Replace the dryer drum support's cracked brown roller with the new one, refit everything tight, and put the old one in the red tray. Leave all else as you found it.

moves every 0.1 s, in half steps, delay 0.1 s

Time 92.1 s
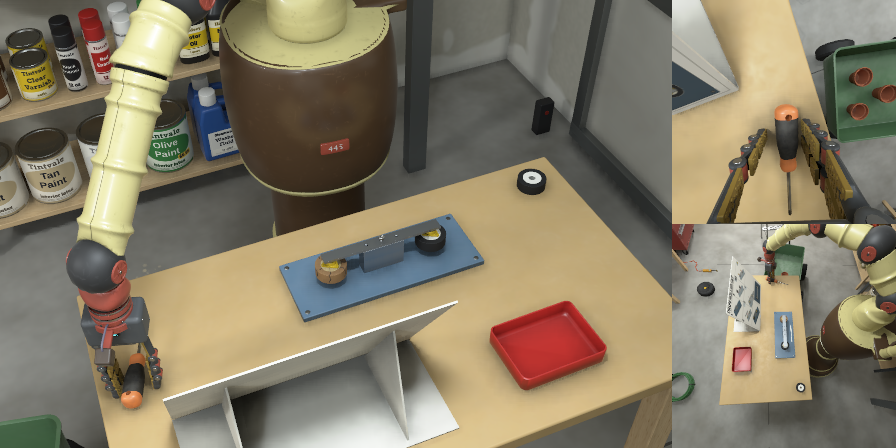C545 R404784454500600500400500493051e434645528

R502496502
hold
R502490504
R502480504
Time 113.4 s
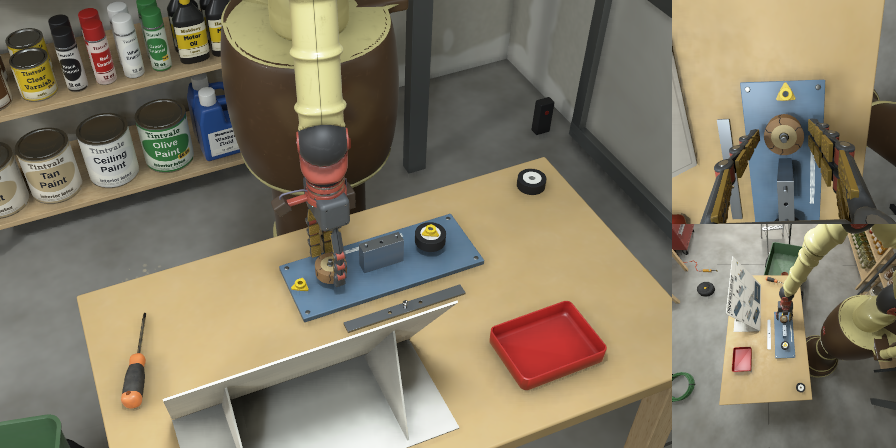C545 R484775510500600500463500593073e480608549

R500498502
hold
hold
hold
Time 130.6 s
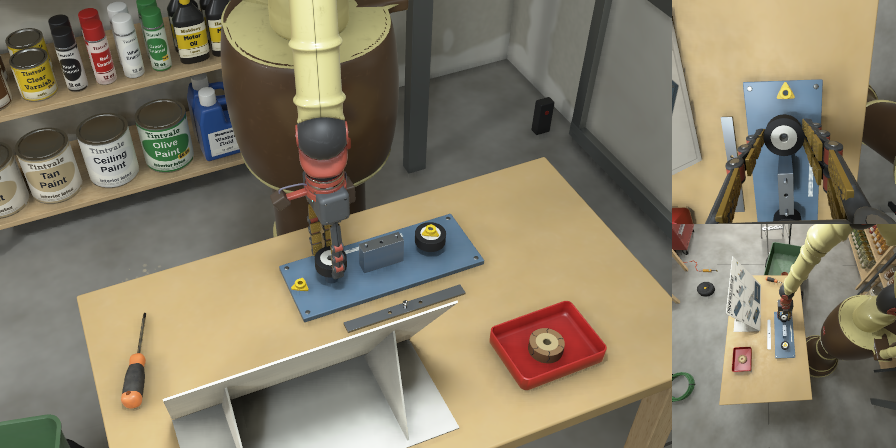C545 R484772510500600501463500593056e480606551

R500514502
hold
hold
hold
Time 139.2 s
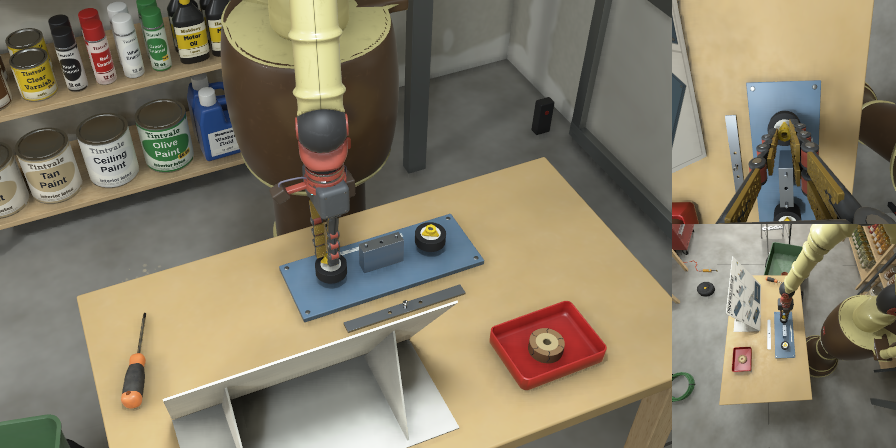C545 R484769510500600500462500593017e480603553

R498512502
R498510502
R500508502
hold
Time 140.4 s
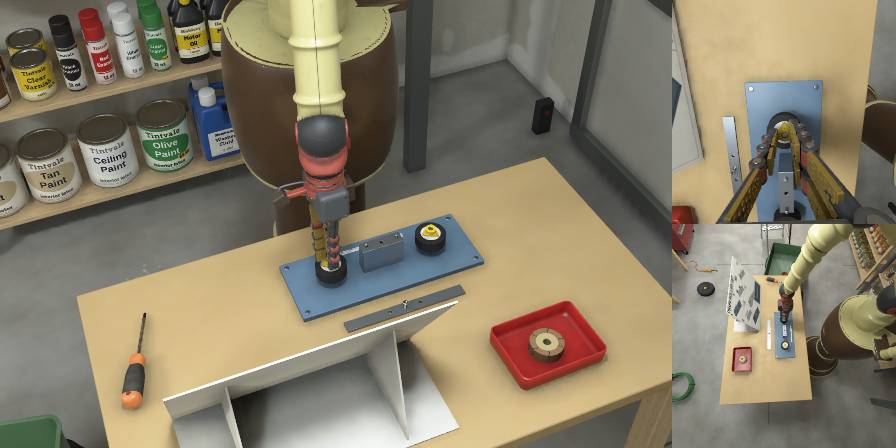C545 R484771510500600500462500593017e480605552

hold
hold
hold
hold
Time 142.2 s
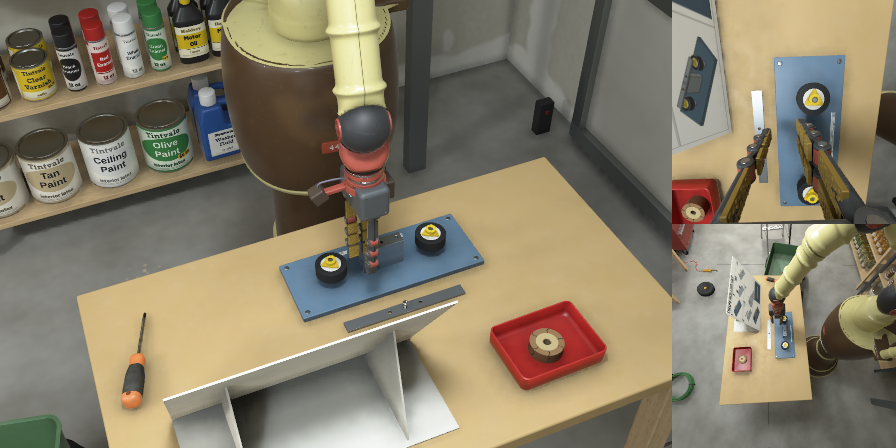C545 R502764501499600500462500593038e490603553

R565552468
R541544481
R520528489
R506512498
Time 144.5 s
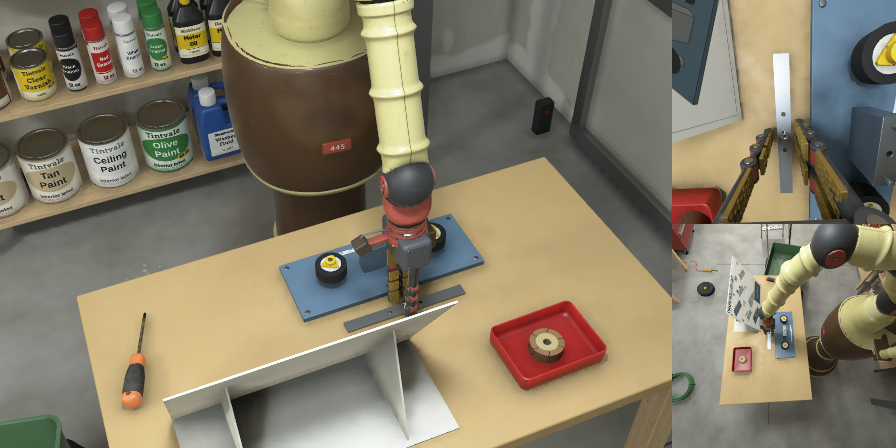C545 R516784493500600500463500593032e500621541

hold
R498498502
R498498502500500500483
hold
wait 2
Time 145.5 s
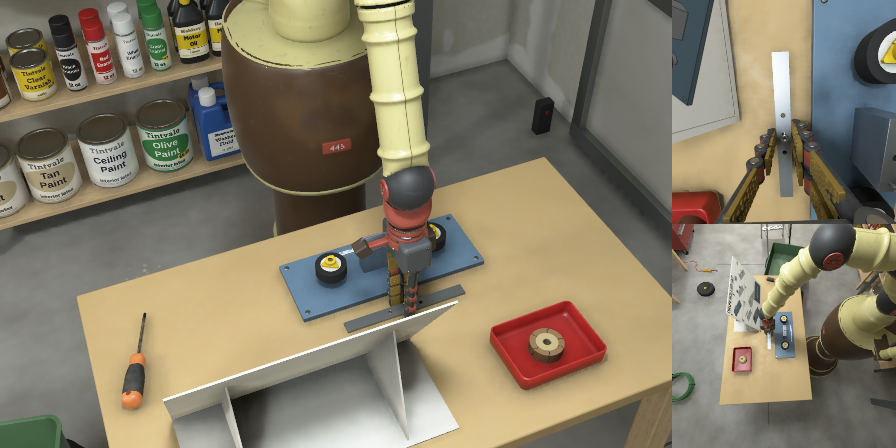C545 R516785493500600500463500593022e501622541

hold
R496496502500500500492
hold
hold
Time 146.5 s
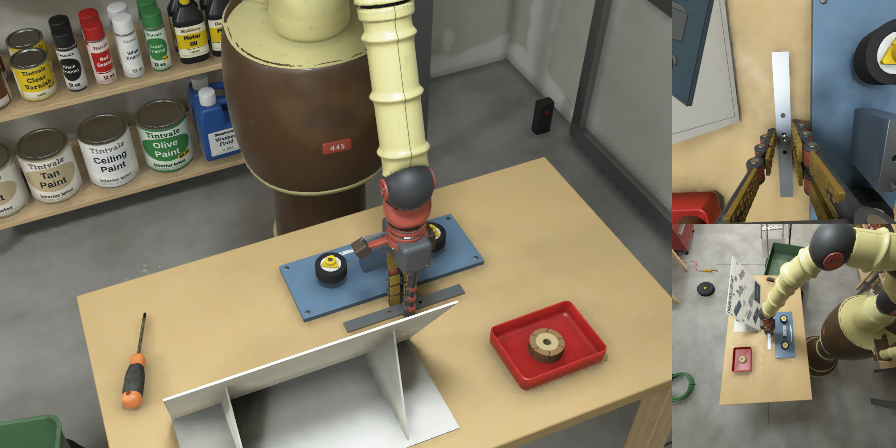C545 R516785493500600500463500593021e501622541

R498428504
R496406508
R491402520500498500500
R481414543
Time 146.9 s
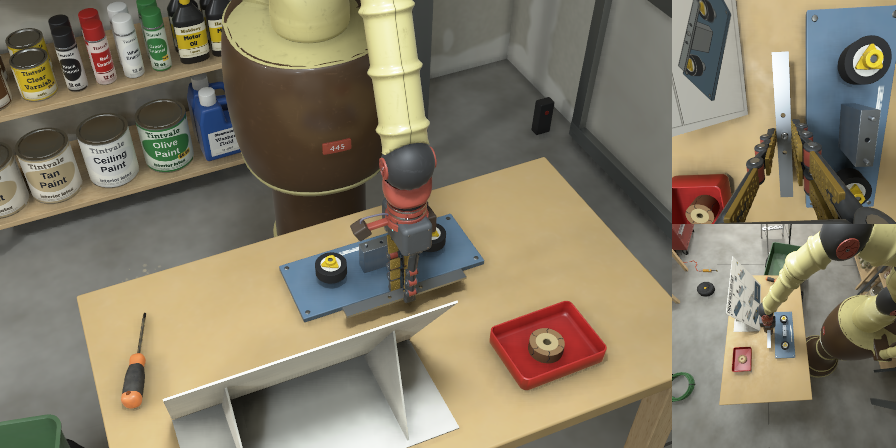C545 R516772494500600499463501593021e499612547

R472438569
R467464589
R463486597
R468504583
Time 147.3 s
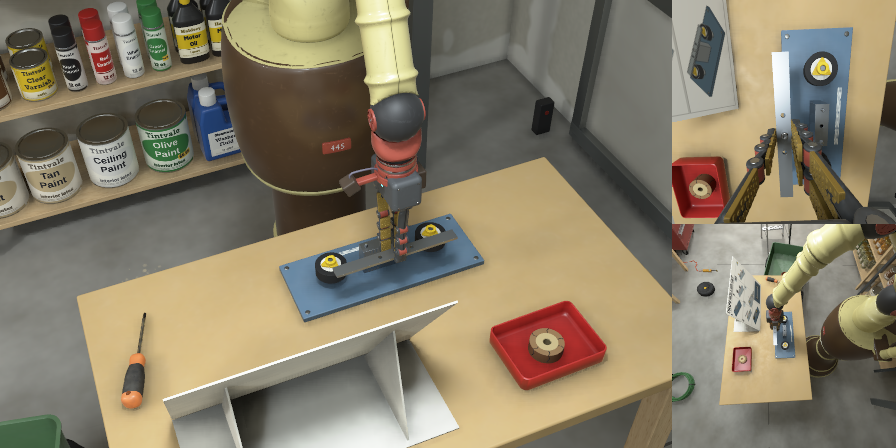C545 R512759506500600499462501593021e495599558

R476514563
R485516532
R492514514502500500500
hold
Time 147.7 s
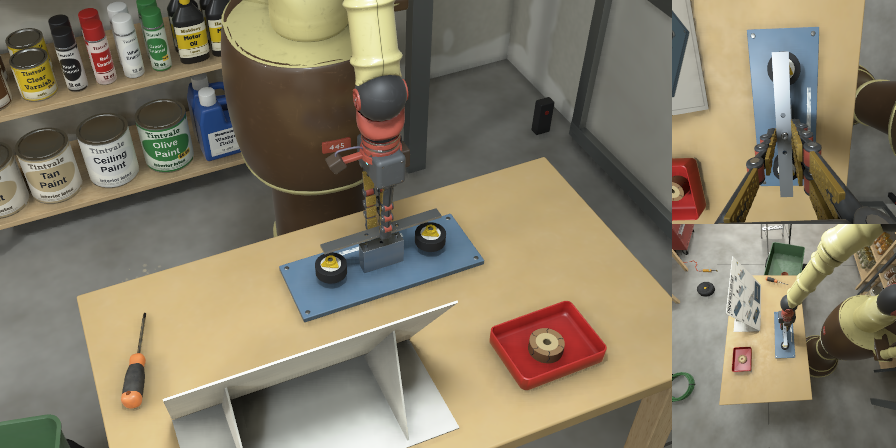C545 R507761519500600499462501593021e493597563

hold
hold
hold
hold
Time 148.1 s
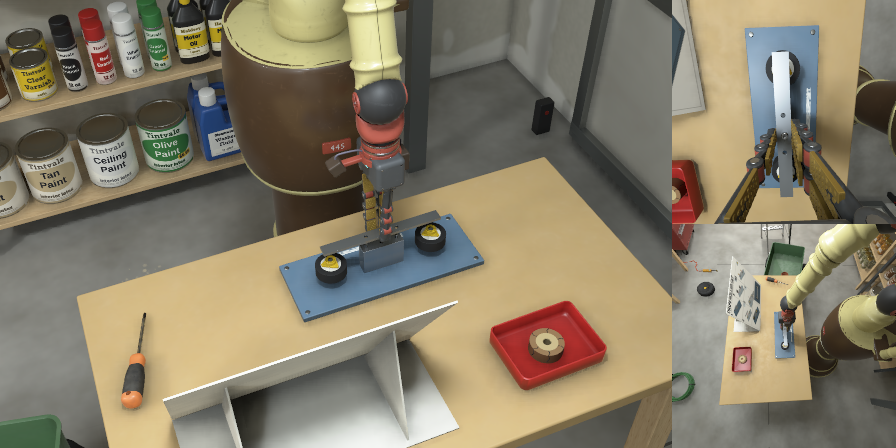C545 R507762519500600500462500593021e493598562

hold
hold
R498500500
R498502502
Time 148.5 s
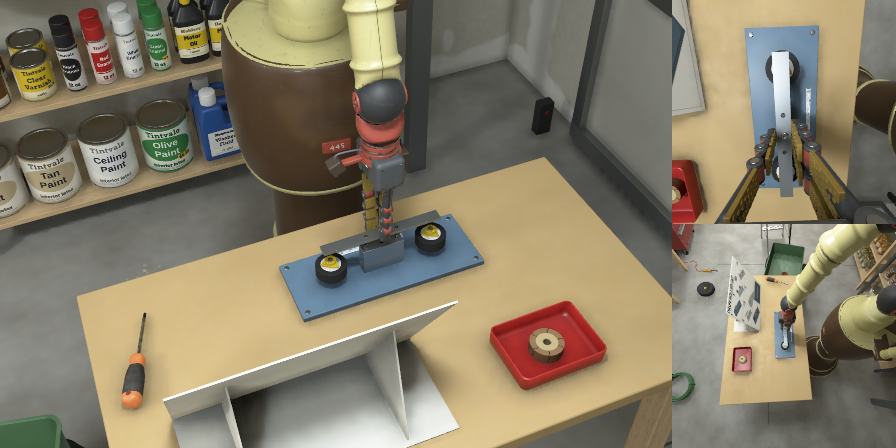C545 R507762519500600500462500593021e493598562

R498506502500502500500
R498508502
R498510502
R498512502
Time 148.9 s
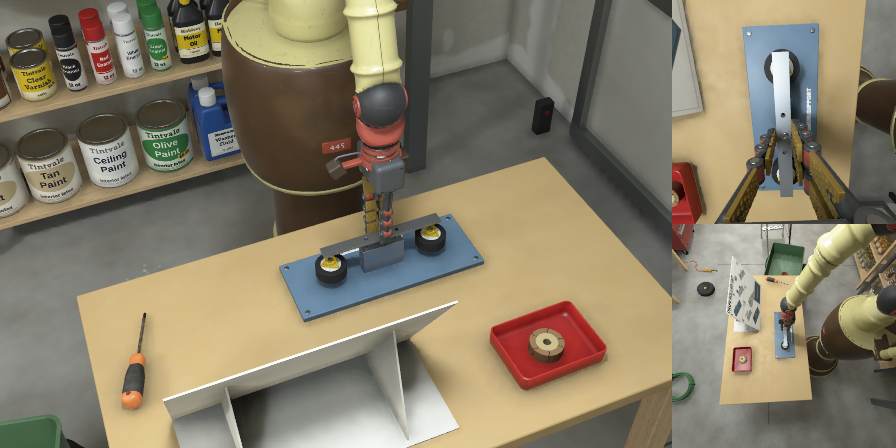C545 R507764519500600500463500593021e493599561

R496512502
R496510502
R498508502
R498504502
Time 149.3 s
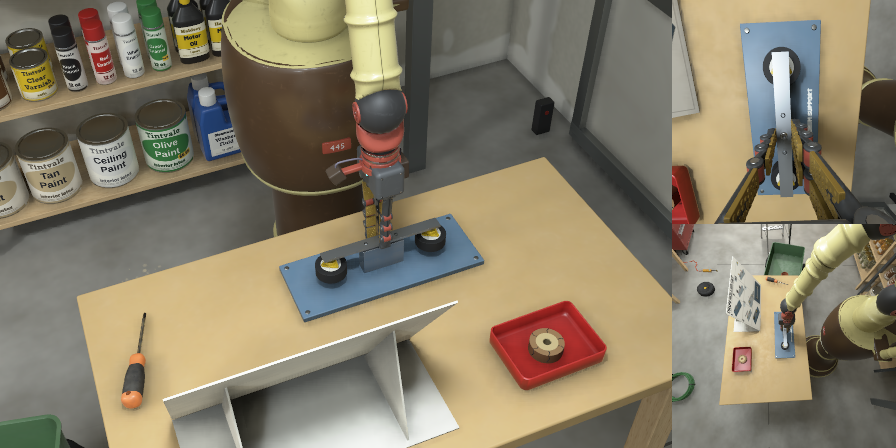C545 R506767519500600500463500593021e494601559

hold
hold
R498498500500500500515
R498498500500500500513
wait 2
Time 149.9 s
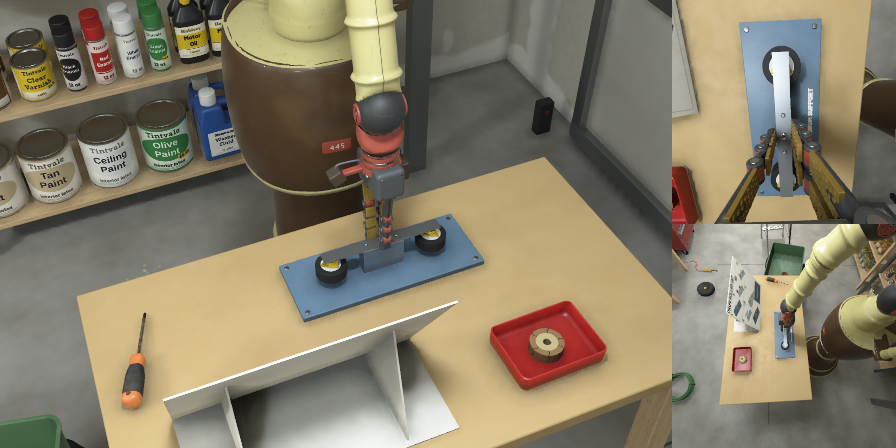C545 R507768519500600500463500593021e494602559

hold
hold
hold
hold
hold
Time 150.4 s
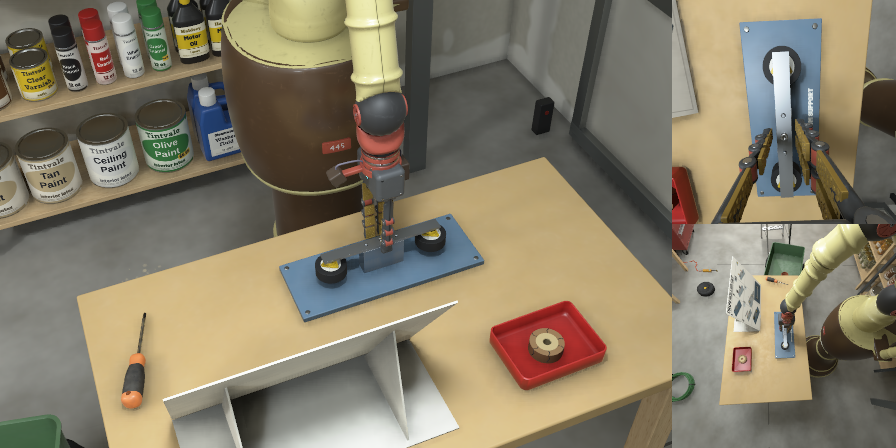C545 R507768519500600500463500593034e494602558

hold
R498486502
R496472502500504500526
R486458494500516500500
R472456489500534500500
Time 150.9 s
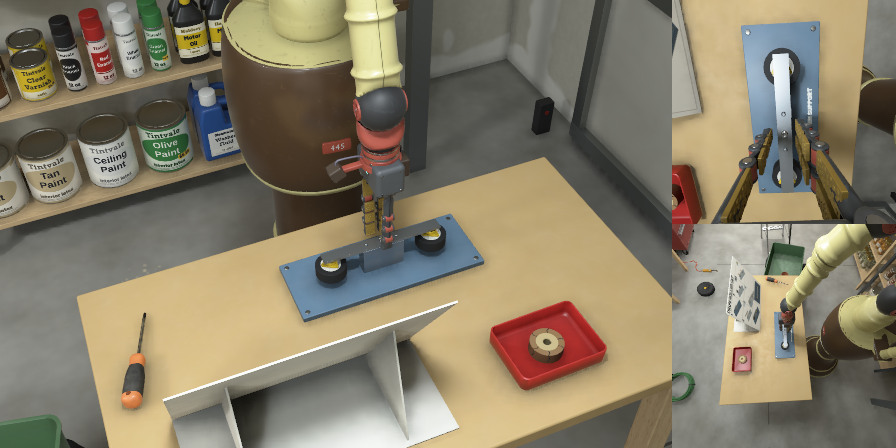C545 R506765519500600500465500594034e494600560

R453466475500558498500
R441482466500578498500
R431494458502592500500
R429498456502596500500
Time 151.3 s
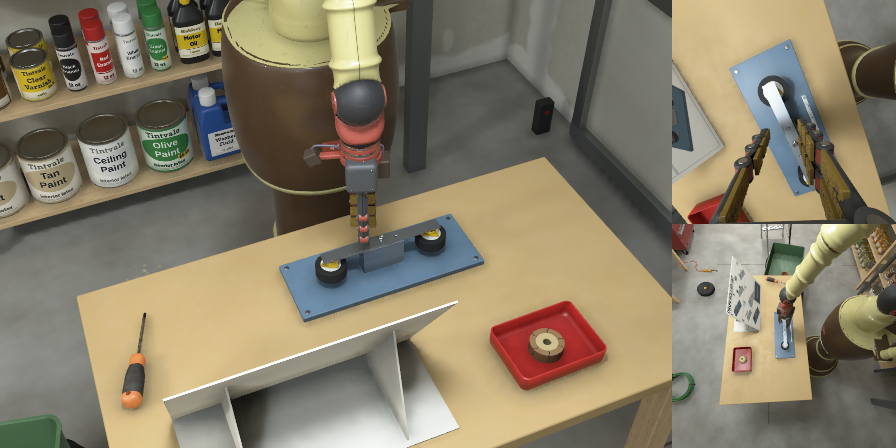C545 R497759513501600500508500600046e488596561

R427500458500598500500
R427498458498598500500
R427498460500598502500
R429498460500598502500
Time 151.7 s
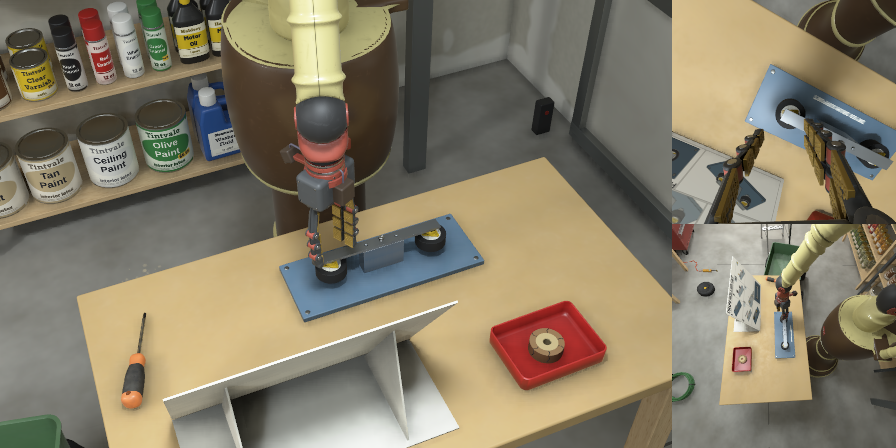C545 R483760504501600500570499572060e479598557

R429498458500598500500
R429498458500598500500
R429498458500598500500
R429500460500598502500
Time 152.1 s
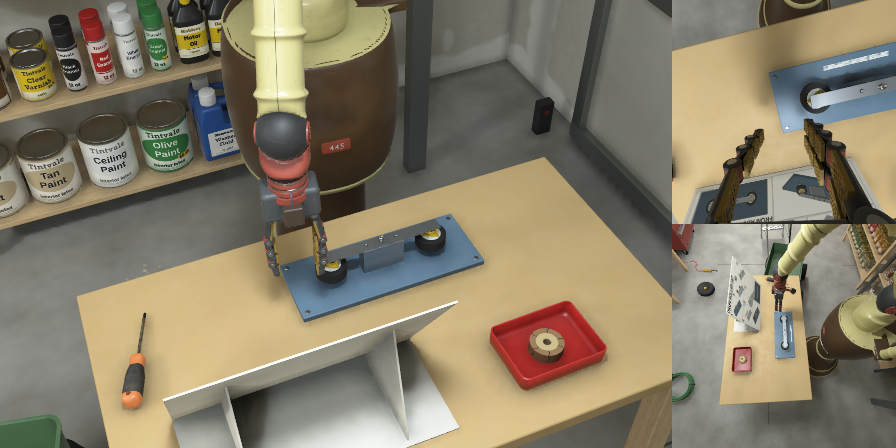C545 R469760495501600501599499510060e471601552

R429500460500598502500
R431496458498598502500
R431496458498598500500
R431498460498598500500
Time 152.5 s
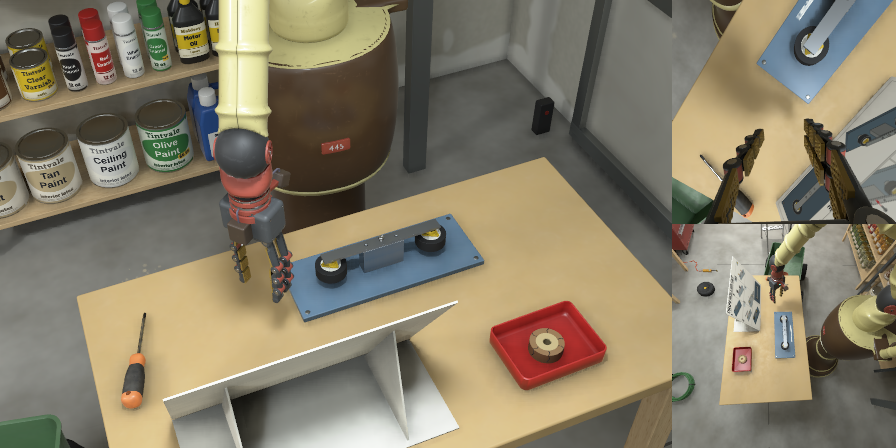C545 R454760486500600500583500444060e464605548

R431498460500598500500
R431498460500598500500
R431498460500598500500
R431498458498598502500
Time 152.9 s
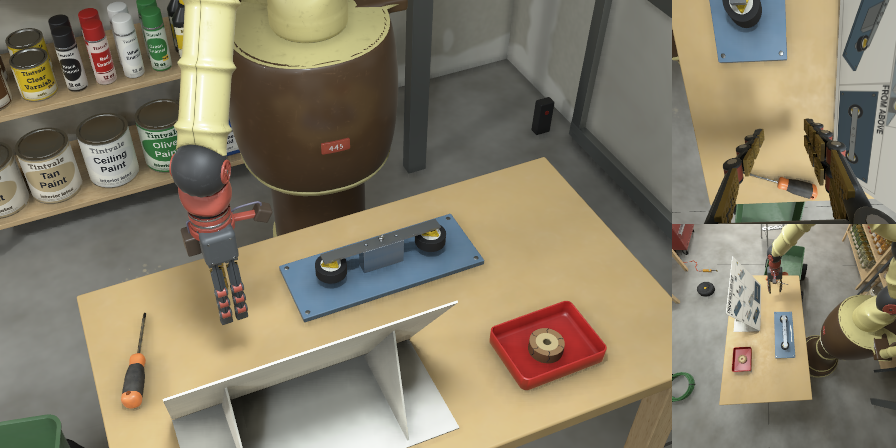C545 R440761477501600501528500404060e456610544

R431498460498598502500
R433498460498598500500
R431498460500598500500
R431500458500598500500
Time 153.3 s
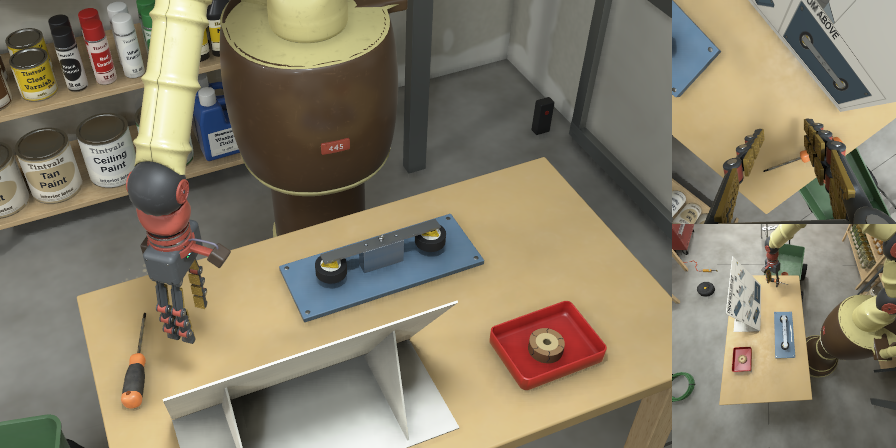C545 R426761468501600500461501408060e448616540

R431502458498598500500
R433506460498598502500
R435508462498594502500
R441510466498586500500
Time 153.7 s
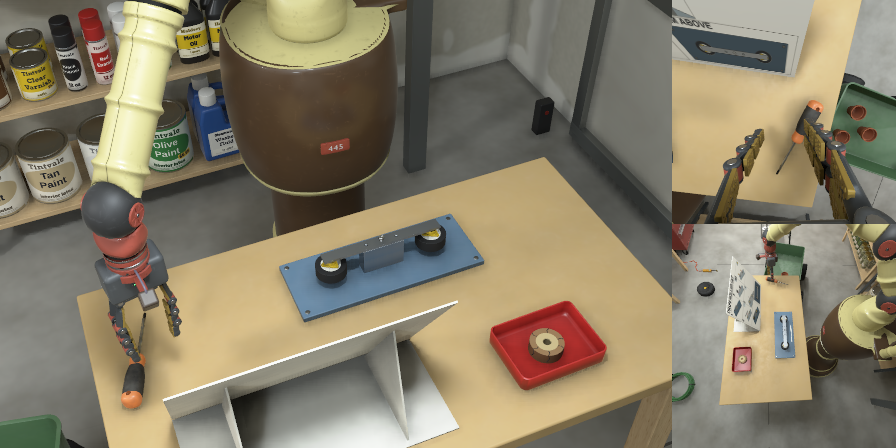C545 R412763459500600501411501454060e441624535

R455506473498566500500
R471504483498544502500
R488498492498522502500
hold
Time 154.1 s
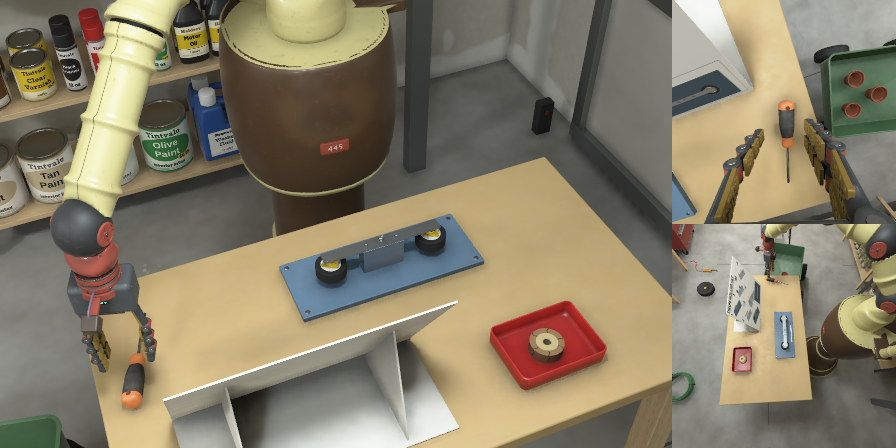C545 R403765453500600500400500495060e436632532

hold
hold
hold
hold
hold
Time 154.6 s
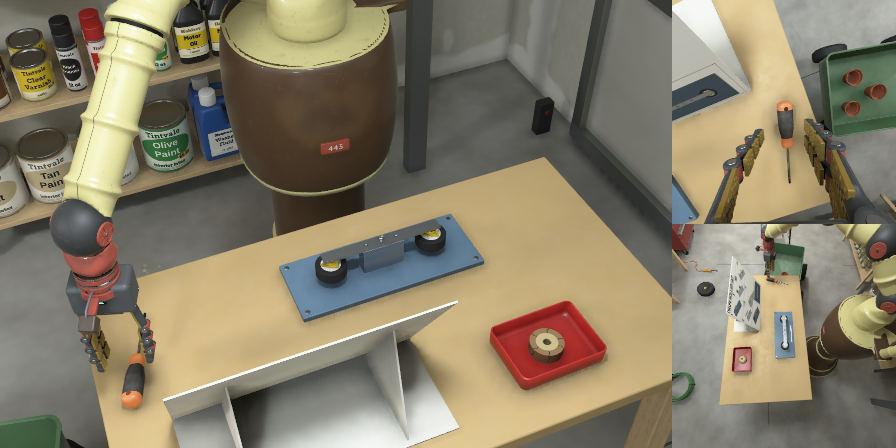C545 R403765453500600500400500496060e436632532

R504496506
hold
hold
hold
R500508502500500500495
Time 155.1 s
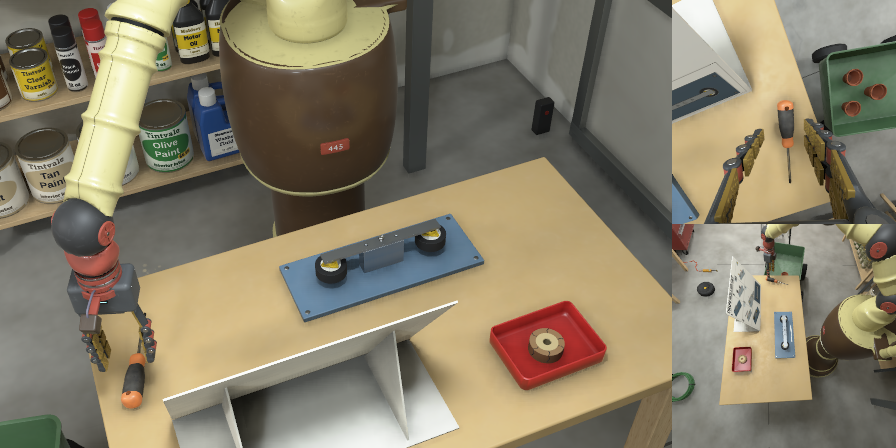C545 R404765453500600500400500496060e436632532

R498522502
R498542502
R496554502
R498560504
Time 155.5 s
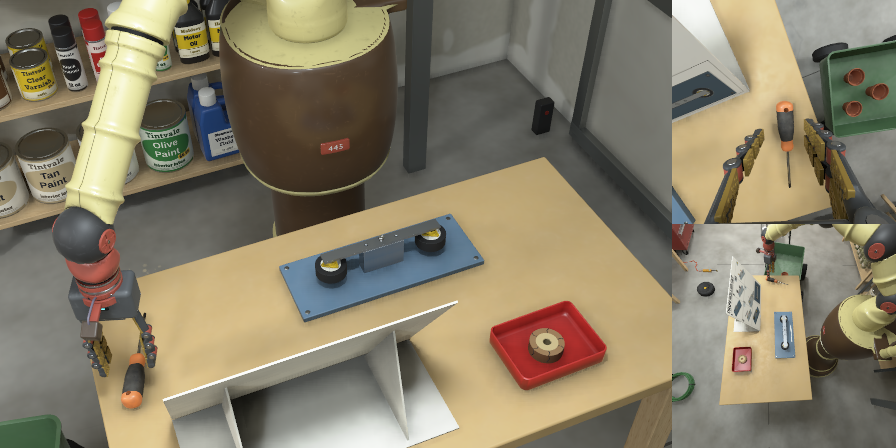C545 R403770453500600500400500496060e435636531

R498556502
R500542502
R502530504
R502514502
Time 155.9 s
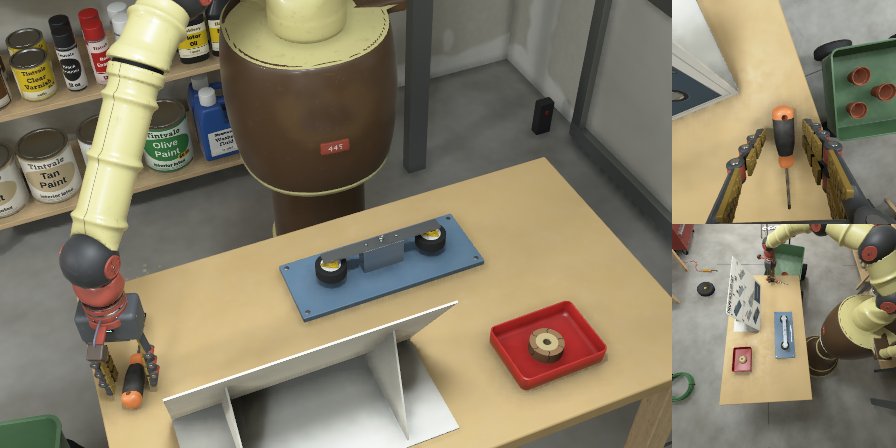C545 R402782453501600500400501496055e434644528

R502508504
hold
hold
R502496502500502500472
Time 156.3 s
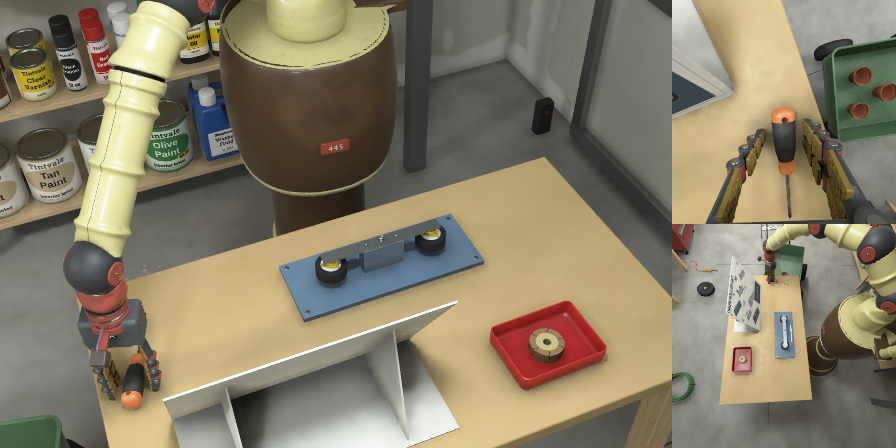C545 R403785453500600500400500496055e434646528

hold
hold
hold
hold
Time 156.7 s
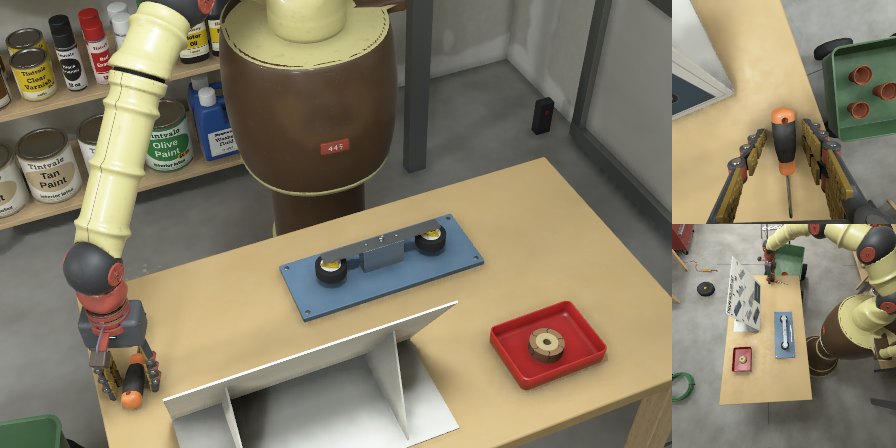C545 R403785453500600500400500497050e434647528

hold
hold
hold
hold
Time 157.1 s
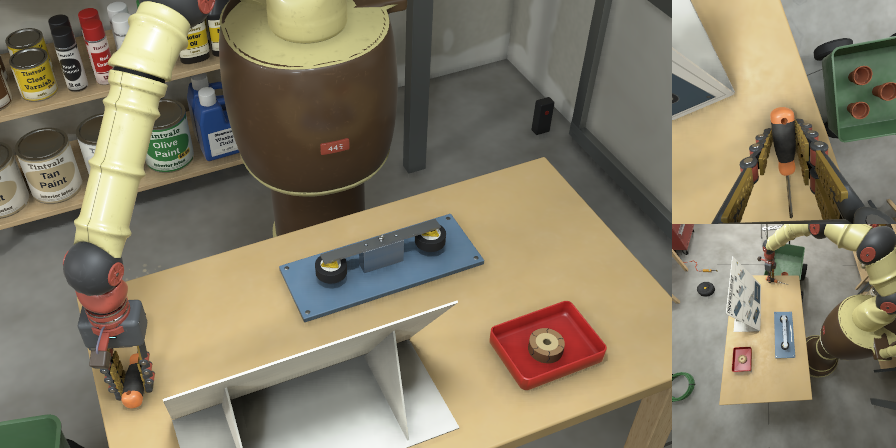C545 R403785453500600500400500497033e434647528

R500496504500500500493
hold
hold
R502496502500500500504
hold
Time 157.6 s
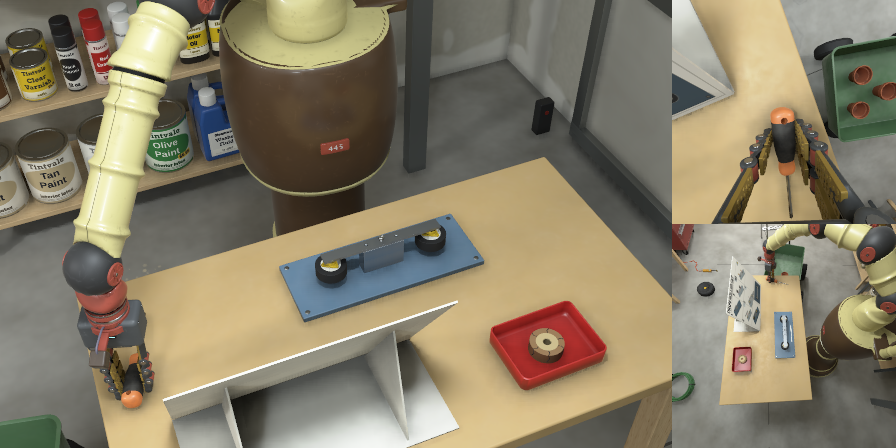C545 R402785453501600500400501497032e433647528

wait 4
R506484508500498500500
R512470516500494500500
R529454535498482500500
R548448557498468500500
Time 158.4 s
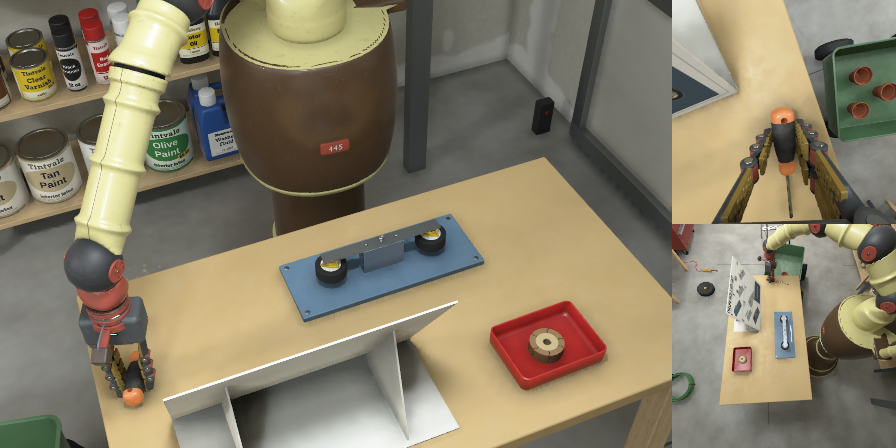C545 R403783454500600500400500495032e434644529

R562448574496448498500
R570452582494428496500
R573458584492416492500
R570460580490412490500
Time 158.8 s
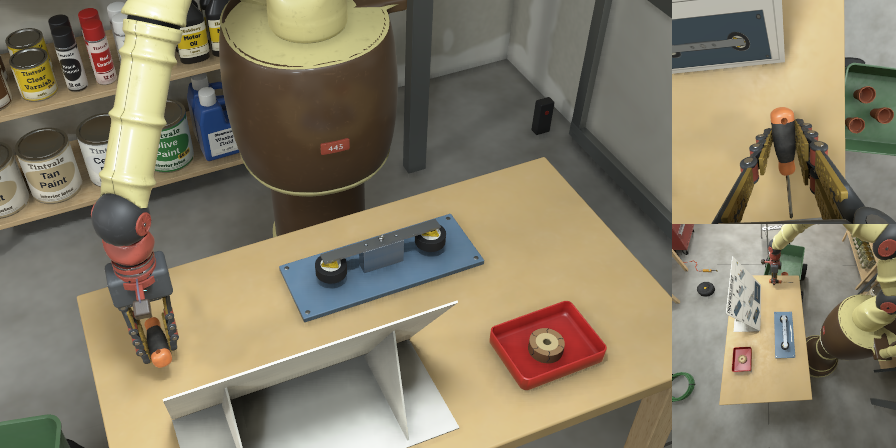C545 R414773467502600496408500462032e439626537

R568462578490410488500
R566462578492412486500
R566462576494414484500
R564462574495414482500
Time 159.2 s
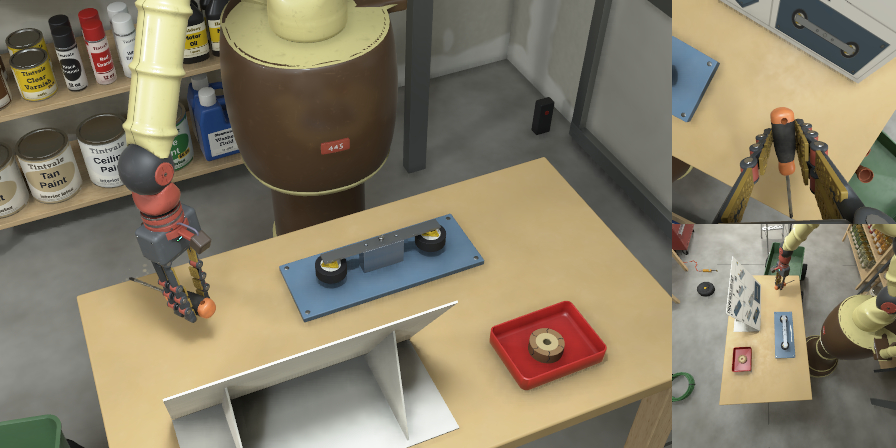C545 R428766483512599492447500415032e443613548

R562464572497416482500
R560464570501420482500
R560464568504422484500
R560464564504422484500
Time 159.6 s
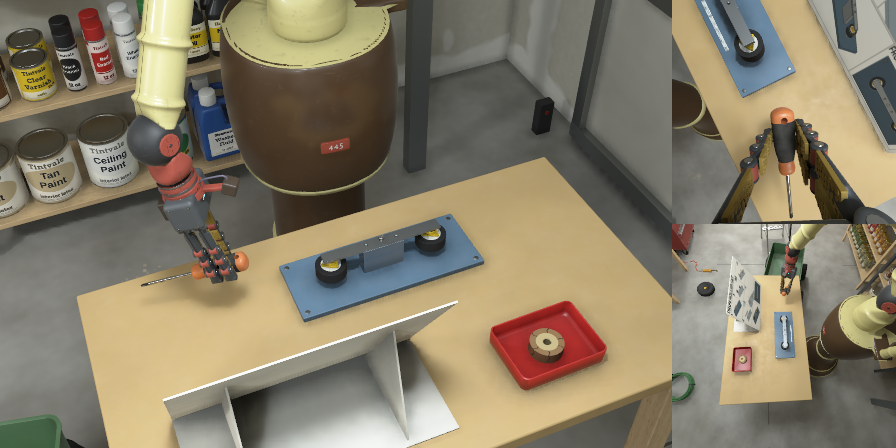C545 R440759498526597501502500400032e445606554

R560466562506424486500
R558468562508428486500
R556468560510430488500
R554468558512430490500
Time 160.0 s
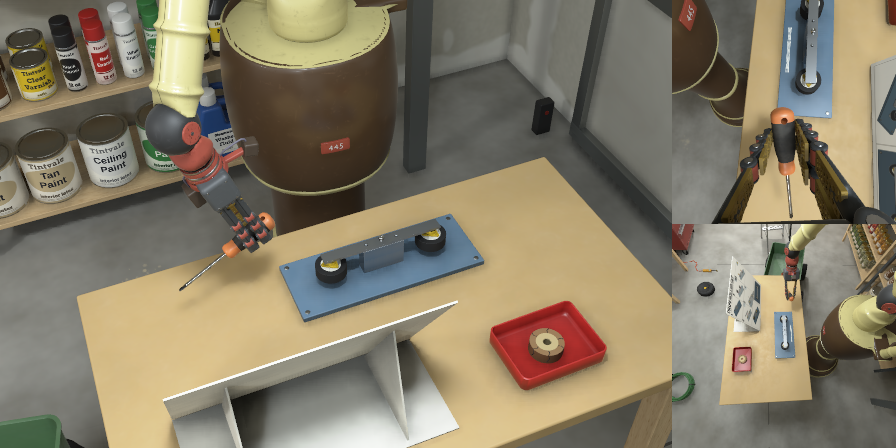C545 R452753511530593519552500415032e451603556

R552470556512432492500
R552470556512434492500
R552470554512436492500
R552470552512438494500
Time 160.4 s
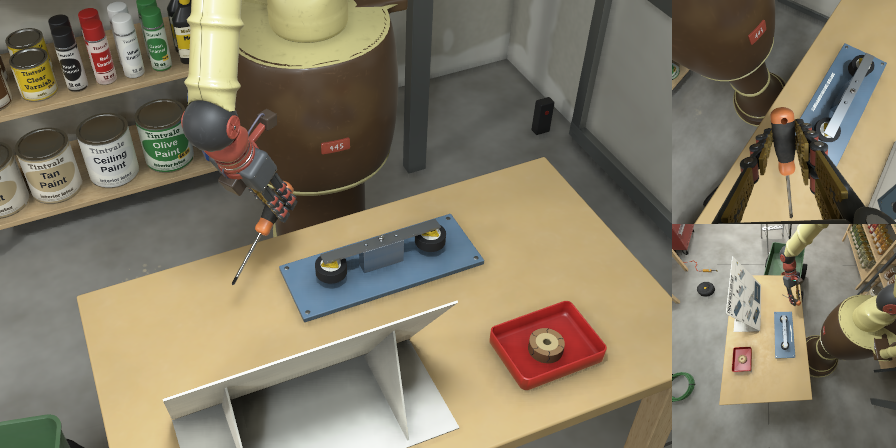C545 R462747522523590538585501448032e459600557

R550472553514440496500
R548472551514442498500
R548474553512442500500
R548476553512444500500
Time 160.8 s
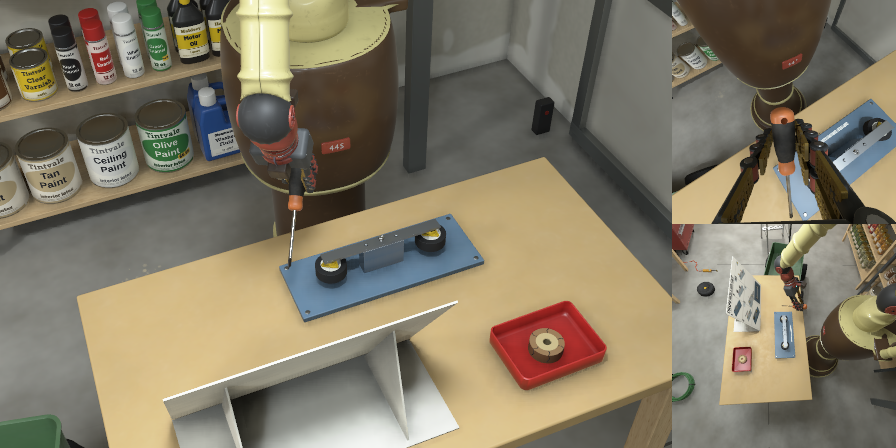C545 R471742533506585552599500488032e470597558

R552480558512446500500
R554488558512452502500
R554514560510462502500
R552542556506474500500
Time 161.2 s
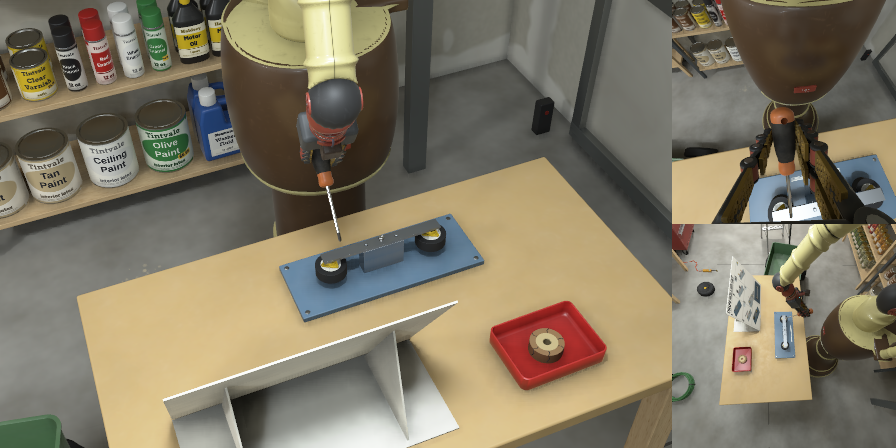C545 R481739544484581557597501526032e484595562

R543568547504486498500
R535576531
R526562507
R520538489
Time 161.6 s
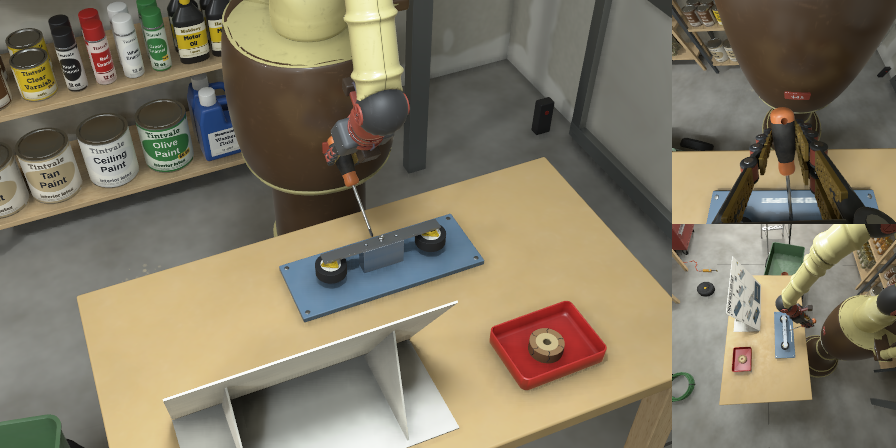C545 R491751553476578557592500539032e494602558

R517506473
R513482470496502498500
R513466466490502496500
R511462466484500494500
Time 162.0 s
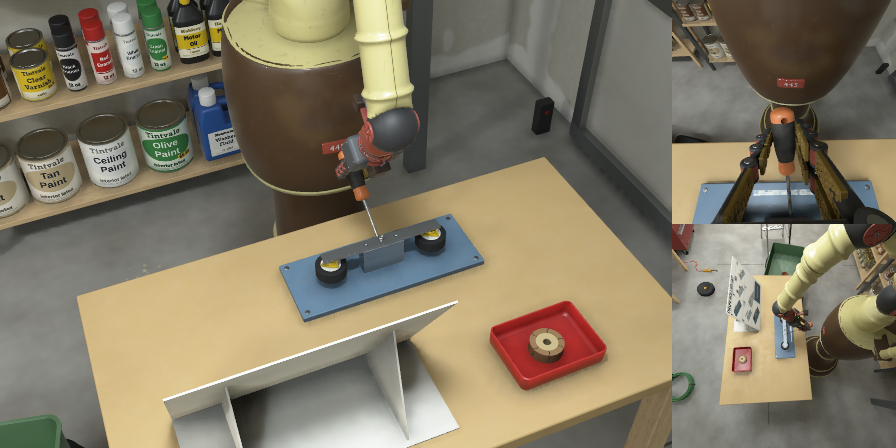C545 R495754549477579557593500538032e496605555

R513458462478500491500
R513458460472500489500
R515462456466500487500
R515466454462500485504
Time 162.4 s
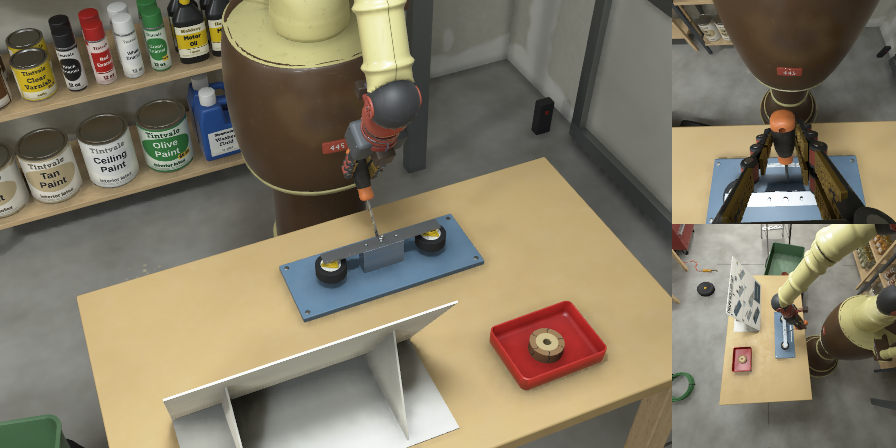C545 R498747542482587545593500538031e494596563

R517468451459500483500
R517470451459500483500e480470563
R517476451462500485500
R517480455466500487500
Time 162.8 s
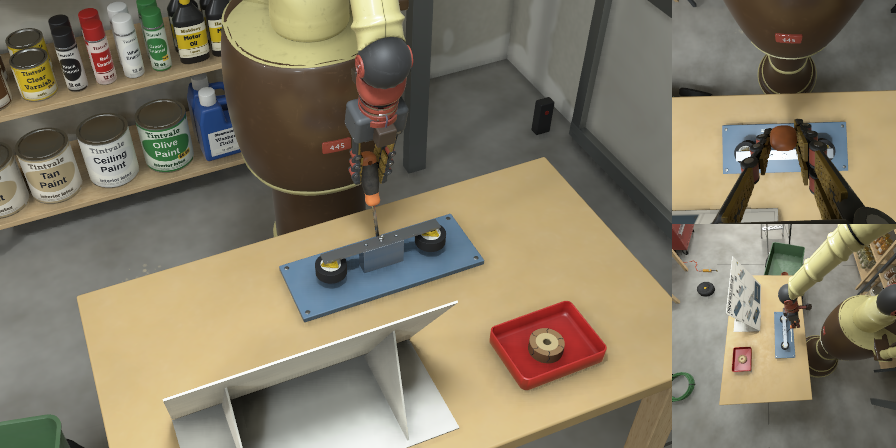C545 R502741532492598520593500538031e489588576

R511484466474500489500
R507490476482500493500
R502494488490500496500
R500494496494500498500
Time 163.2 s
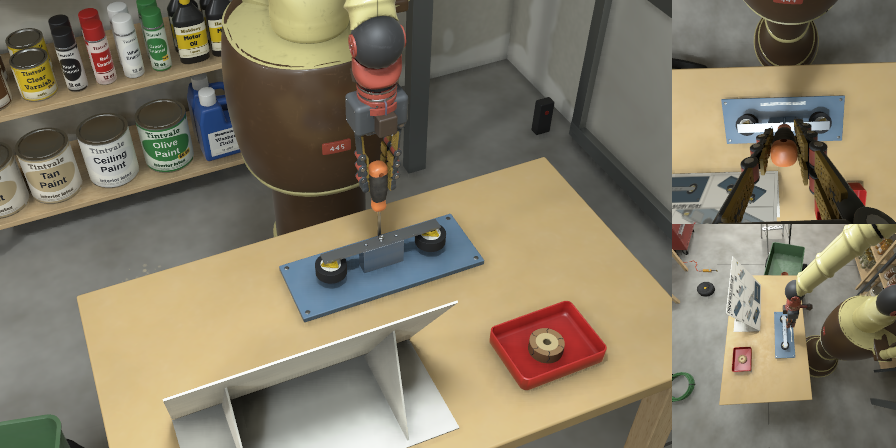C545 R505739525499600502593500538031e487585583

hold
hold
hold
hold
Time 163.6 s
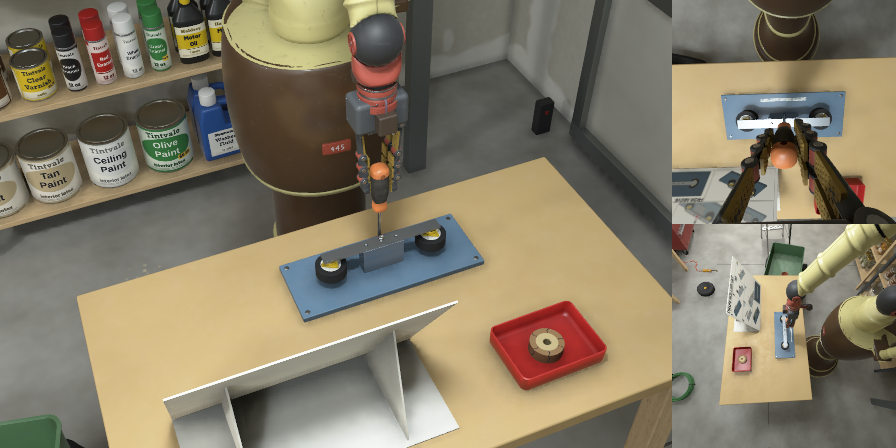C545 R505739524500600500593500538031e486585584

hold
R494498500
hold
hold
hold
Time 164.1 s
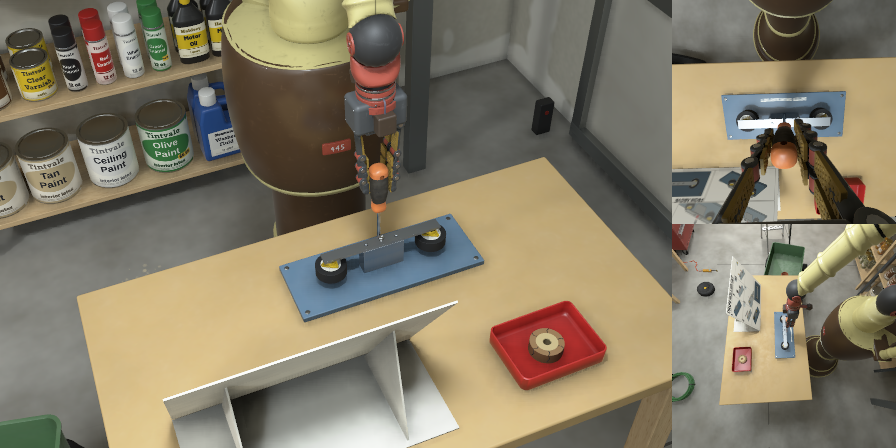C545 R505739524500600500593500538031e486585584

R500494498
R500490494
R500484494
R498478500498496498500
R496472504498474500500
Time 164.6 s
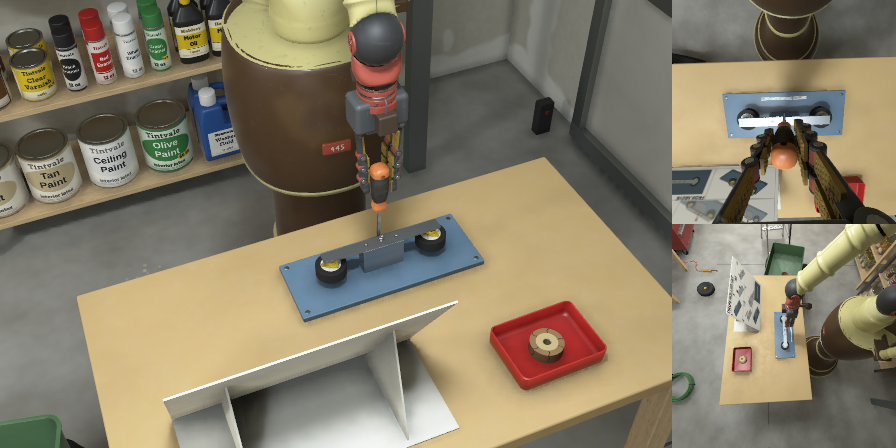C545 R505737523500600501593500538031e486585584

R494470508498450500500
R496470508500428500500
R496474506500414500500
R498476500500406502500
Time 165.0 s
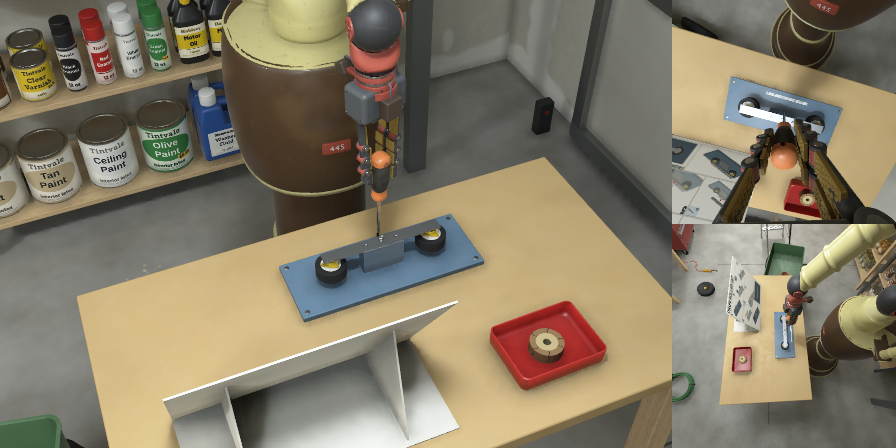C545 R505732524500600500572500570031e485582588

R498476500500402502500
R498476502500402502500
R498476502500404500500
R498476502500404500500
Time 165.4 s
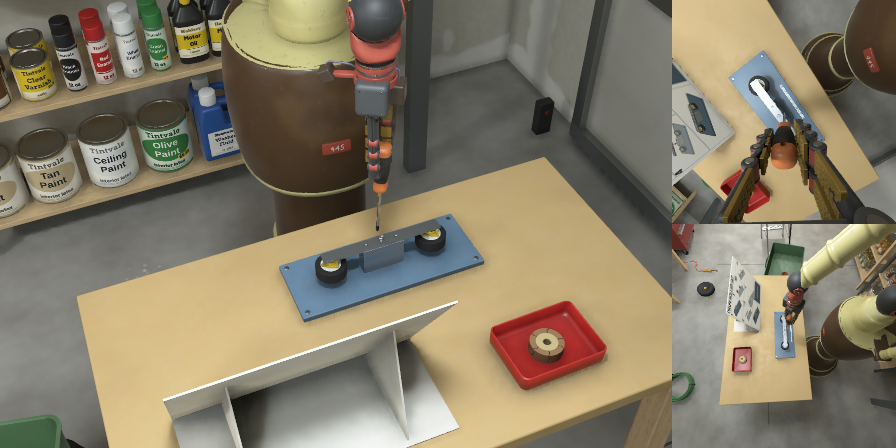C545 R505728524500600500512500599031e484580591

R498478500500404500500
R498486496500404502500
R500494494500404502500
R502500494500404500500
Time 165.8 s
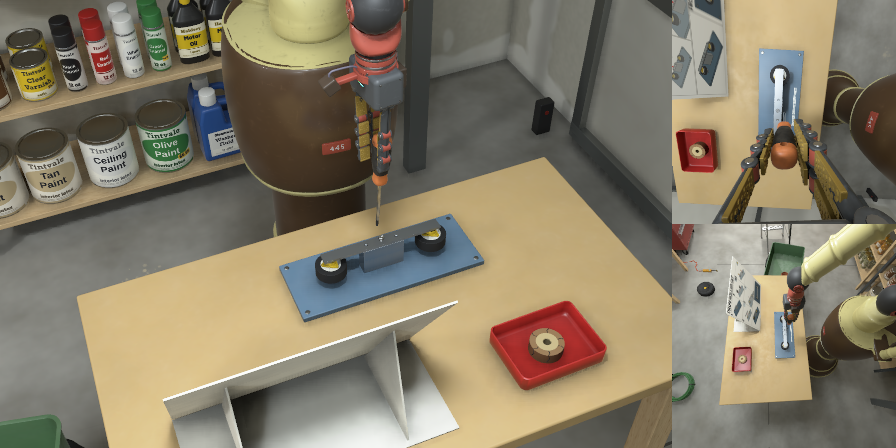C545 R505724523500600500447500585031e484579592

R502500494500404500500
R502500494498404500500
R502498494498406500500
R502498496500418500500
